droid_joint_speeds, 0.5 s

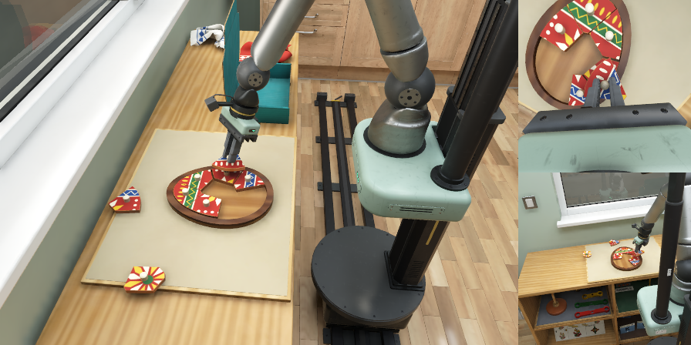R joints 10 22 24 129 -2 14 -25, 476 115 84, 26 19 -95, 60 -80 0, 15. Torso joints 452. Base. Camera 334 895 739, 6 -74 -67, -100 -9 0

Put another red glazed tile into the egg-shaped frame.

[0.53, 0.27, 0.75, -0.09, -0.26, 0.40, -1.15, 1.00, 0.000, 0.000, 0.000, 0.000]
